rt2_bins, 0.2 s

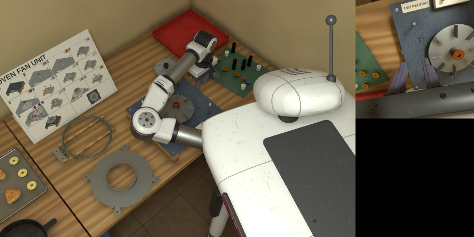R 618 32 185, 0 0 -100, -41 91 0, 29. Base. Camera -236 426 1311, 53 -18 -83, -32 -95 0

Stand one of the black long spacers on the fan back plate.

0 148 100 129 128 128 151 193 128 128 128
